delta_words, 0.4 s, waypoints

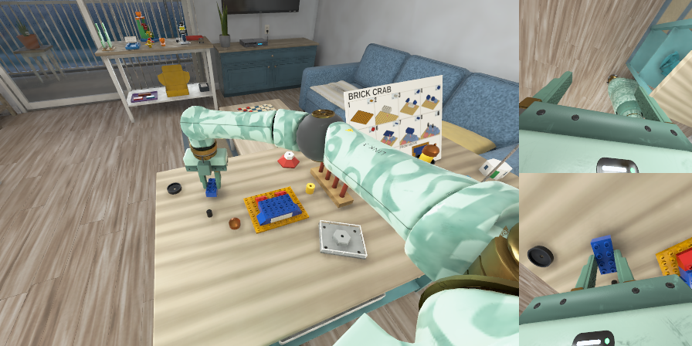R -146 458 458, 0 100 1, 100 0 2, 30. L -553 216 55, 0 100 0, 83 0 56, 110. Base. Camera 1278, 0 67 74, 100 0 0

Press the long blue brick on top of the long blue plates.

R right 53 up 48 near 21 ccw 32 close 30 L right 1 up 1 near 1 tipaway 0 B500500500
